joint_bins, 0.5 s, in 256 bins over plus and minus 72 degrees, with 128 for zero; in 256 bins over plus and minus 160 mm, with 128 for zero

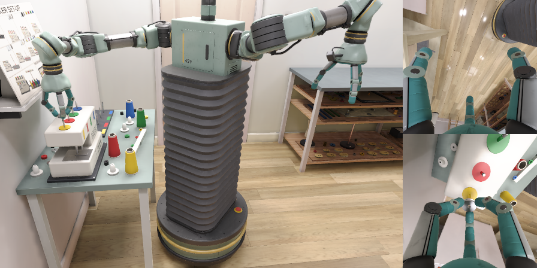R joints 83 35 -73 73 125 -126 -43, 598 -261 273, 0 -1 -100, -57 82 0, 24, tips 0 -21 147, 18 9 147, -17 9 147. L joints 106 24 65 111 25 127 85, 164 587 417, 0 0 -100, 0 -100 0, 142, tips 0 82 147, 71 -41 147, -71 -41 147. Torso joints 387. Base. Camera 1150 662 698, -76 -46 -46, -53 85 3

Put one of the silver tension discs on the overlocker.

125 128 129 128 125 130 126 16 128 128 128 128 128 128 128 128 128 128 128 128 128 128 128 128 255 128 128 128 128 128 128 128 128 128 128 128 128 128
